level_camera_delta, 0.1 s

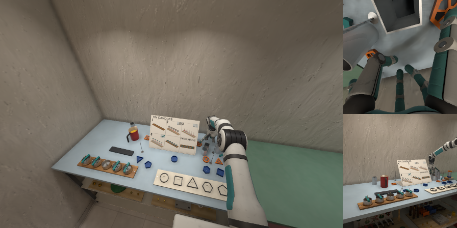R 383 809 712, 26 96 10, 12 -14 98, 25, tips 0 -21 146, 113 -37 129, 12 16 146, -12 16 146, -113 -36 129. Base. Camera 1709, 0 59 81, 100 0 0

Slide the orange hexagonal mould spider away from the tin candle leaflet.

R501504499500500500500t500500500i499501500m500501500r501499500l500500500 B500500500
